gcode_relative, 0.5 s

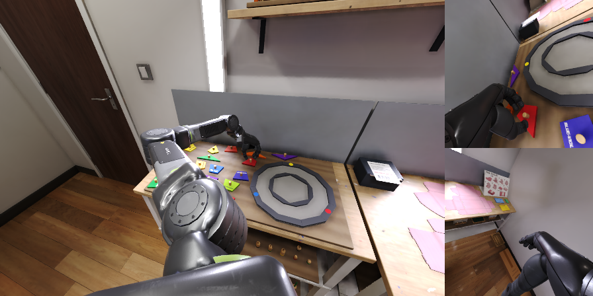R 313 -385 552, 0 0 -100, 100 0 0, 96, tips 15 -12 123, 21 106 124, 4 106 125, -13 107 122, -28 104 102. L 263 690 59, 0 0 -100, -100 -7 0, 27, tips 15 -26 125, 24 -67 125, 6 -68 125, -10 -40 66, -21 -39 60. Base. Head 79 36. Camera 32 87 582, 12 80 -59, 98 -19 -5

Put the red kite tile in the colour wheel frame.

T1 G91 G1 X-0.5 Y0.2 Z0.2
T2 G91 G1 X0.5 Y-0.7 Z-10.5 A0.0 B0.0 C0.0 S17.5
T2 M100 (thumb) 0.0 -5.3 0.5
T2 M100 (index) 0.0 3.2 0.0
T2 M100 (middle) 0.0 3.7 -0.5
